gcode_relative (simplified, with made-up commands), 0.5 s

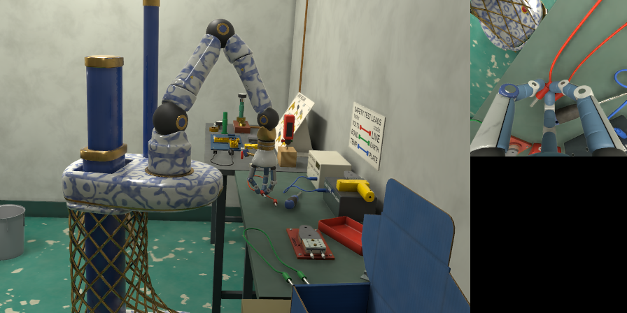R 359 124 43, -1 0 -100, 90 43 -1, 9, tips 0 -16 146, 7 6 144, -10 8 146. Base. Camera 518 -1493 573, -16 96 -25, 98 17 5

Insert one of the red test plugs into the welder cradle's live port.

G91 G1 X39.2 Y0.9 Z41.8 A0.5 B0.1 C23.6 S0.0
